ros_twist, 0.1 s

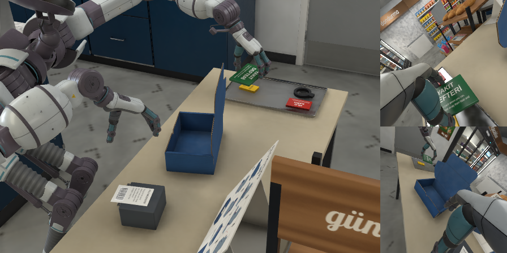R 536 -289 184, 0 0 -100, 89 46 0, 119, tips 21 -14 152, 30 130 153, 6 130 155. L 876 265 126, 5 4 -100, -88 47 -3, 91, tips 21 -1 153, 30 -112 155, 6 -113 154. Base. Camera 961 -1507 1084, -16 81 -57, 99 16 -4

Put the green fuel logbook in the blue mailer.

right_twist: {linear: {x: 0.000, y: 0.000, z: 0.000}, angular: {x: 0.00, y: 0.00, z: 0.00}}
right_gripper: {position: 0.119}
right_thumb: {thumb_x: 0.000, thumb_y: 0.000, thumb_z: 0.000}
right_index: {index_x: 0.000, index_y: 0.000, index_z: 0.000}
right_middle: {middle_x: 0.000, middle_y: 0.000, middle_z: 0.000}
left_twist: {linear: {x: -0.175, y: -0.124, z: 0.042}, angular: {x: 0.02, y: -0.02, z: -0.58}}
left_gripper: {position: 0.076}
left_thumb: {thumb_x: 0.000, thumb_y: 0.000, thumb_z: 0.000}
left_index: {index_x: 0.000, index_y: 0.000, index_z: 0.000}
left_middle: {middle_x: 0.000, middle_y: 0.000, middle_z: 0.000}
cmd_vel: {linear: {x: 0.000, y: 0.000}, angular: {z: 0.00}}
